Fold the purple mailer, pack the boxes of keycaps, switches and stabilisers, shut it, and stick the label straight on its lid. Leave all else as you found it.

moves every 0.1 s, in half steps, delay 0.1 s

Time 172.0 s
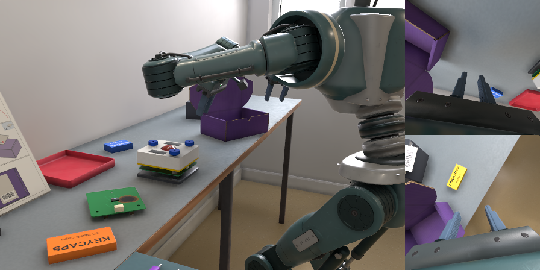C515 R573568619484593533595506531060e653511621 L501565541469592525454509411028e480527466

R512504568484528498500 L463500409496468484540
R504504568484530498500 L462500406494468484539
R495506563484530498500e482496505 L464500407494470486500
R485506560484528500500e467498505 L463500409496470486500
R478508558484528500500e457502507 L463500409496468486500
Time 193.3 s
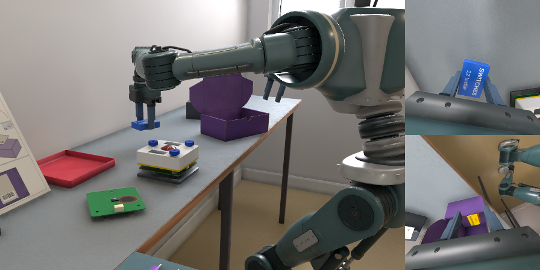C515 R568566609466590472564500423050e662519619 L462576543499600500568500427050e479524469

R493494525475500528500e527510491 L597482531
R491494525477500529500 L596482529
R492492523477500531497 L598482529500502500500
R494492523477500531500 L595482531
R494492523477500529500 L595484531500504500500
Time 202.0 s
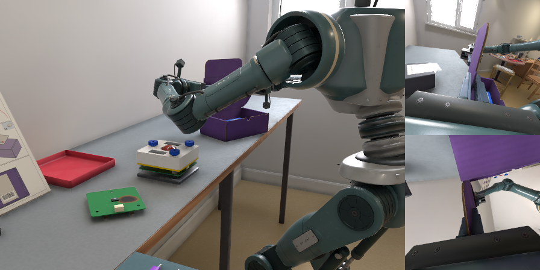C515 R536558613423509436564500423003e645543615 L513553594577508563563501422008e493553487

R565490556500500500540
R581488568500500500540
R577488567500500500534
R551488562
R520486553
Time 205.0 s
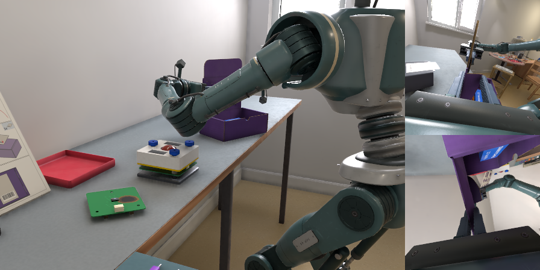C515 R532552609424508436564501423008e643542616 L512553589577508564564500423045e492554481

R501504502 L439492452500500500460
L437480466500500500460
L447466489500500500463
L456448517
L461438535
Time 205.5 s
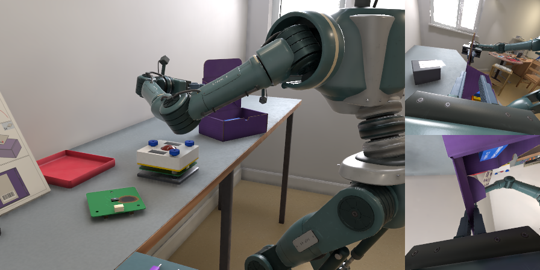C515 R532552609423508437564501423008e643542616 L498547581576509564564500423022e488548480

L476438543493498496500
L493450546484496491500
L521466550480494490500
L546480552480494490500
L565490556480494488500
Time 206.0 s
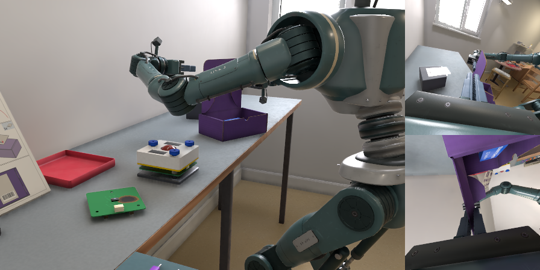C515 R532552609423508437564500423008e643542616 L497534593575512565566488426004e487541491

L568494554482492491500
L546496536489494495500
hold
L499500502
hold
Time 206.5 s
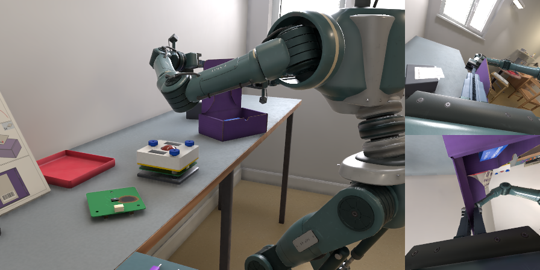C515 R532552609423508437564501423008e643542616 L508533602573514566568477430004e488541494

hold
hold
L519488478487502494500
L535478456477502487500
L543490443471498486500
L542514445471494486500
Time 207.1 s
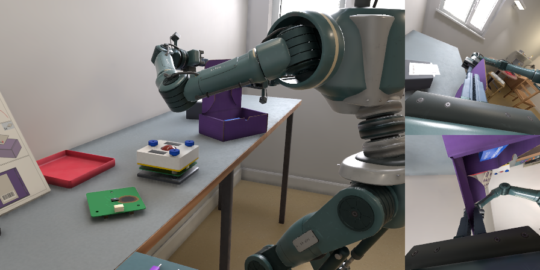C515 R532552608424508435565501424008e643542616 L512530596574517565566466433003e486540487

L538534453469492485500e486496438
R498504506499506498500 L532544461469492485500
R505506495510506507500 L530552461469492485500
R515510483522506517500 L533560457468492487500
R519512478530506521500 L530560459468492487500
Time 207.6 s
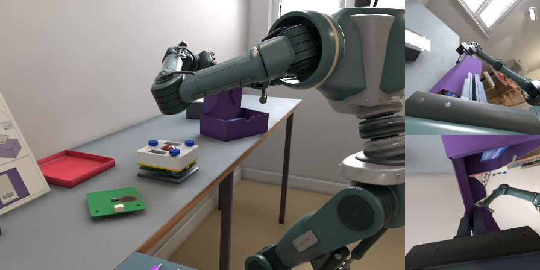C515 R534552607424508435566509425008e646543615 L521539585571524566565442451004e484539473

R518516480531506521500 L525554463466492486500
R516518482531506521500e538508492 L521550469466492486500
R516520482531506521500 L520546472466492486500
R515524483531506521500 L518546474468492487500
R515524483530504519500 L517542476470492488500
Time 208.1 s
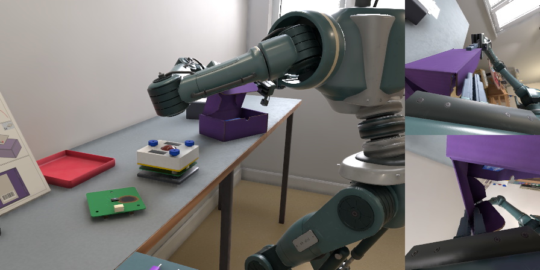C515 R538555600421508439558544432008e654546613 L527550577570532564559424474003e483538466

R508520492518504511500 L511532484479496492500
R500512500506504502500
L498510501496500501500
hold
hold
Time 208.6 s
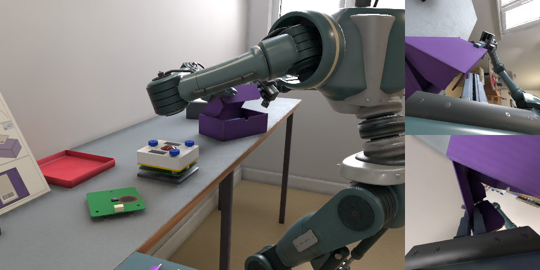C515 R540557598420508440553557437008e656548612 L529554574570535562555418484003e483537465

hold
R506516493511502505500 L505524491487494496500
R513524485524504517500 L512540480474488491500
R516530482530504521500 L509550484468488487500
R515532483530502521500 L501548498468488487500
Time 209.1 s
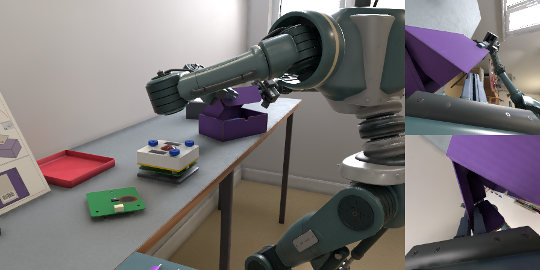C515 R542559596419508442546569445008e659551609 L531558571568539562552415496003e483536463

R514534485530500521500 L495548505468490487500
R512536487530500521500 L495548505469490485500
R512536487530498521500 L495550503469490485500
R511536489526498520500e509520482 L498548499472490488500
R508524492513498512500 L498532501481492495500
